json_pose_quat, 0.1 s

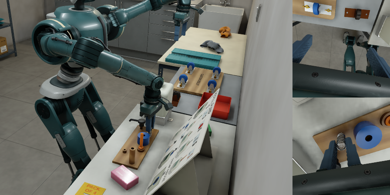R 467 -156 56, 1 0 -100, -8 -100 0, 19. L 418 307 332, 0 0 -100, 0 -100 0, 110. Base. Camera 811 -1091 707, -33 83 -46, 91 40 7
{"right": {"position": [0.467, -0.156, 0.056], "rotation": [0.000, 0.999, -0.041, 0.005], "gripper": 0.019}, "left": {"position": [0.418, 0.307, 0.332], "rotation": [0.000, 1.000, 0.000, 0.000], "gripper": 0.110}, "base": [0.000, 0.000, 0.000]}

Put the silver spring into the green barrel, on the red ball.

{"right": {"position": [0.467, -0.155, 0.059], "rotation": [0.000, 0.999, -0.040, 0.006], "gripper": 0.016}, "left": {"position": [0.417, 0.307, 0.332]}}
